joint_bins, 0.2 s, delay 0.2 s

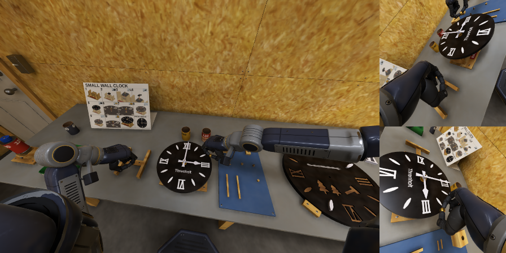R joints 37 103 -113 107 84 -27 19, 444 -36 127, 1 2 -100, 55 84 2, 2, tips 18 34 106, 19 58 108, 7 45 63, -10 43 56, -22 42 51. L joints 87 25 -46 126 61 -113 -36, 331 303 144, 0 0 -100, -82 57 0, 0, tips 17 -40 106, 20 -51 108, 7 -44 68, -10 -41 60, -22 -40 55. Torso joints 649. Base. Camera 114 12 633, 70 10 -70, 15 -99 0

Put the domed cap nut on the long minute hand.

118 117 141 117 148 112 86 0 128 128 128 128 128 128 128 128 128 128 128 128 128 128 128 128 128 128 128 128 128 128 1 128 128 128 128 128 128 128 128 128 128 128 128 128 128 128 128 128 128 128
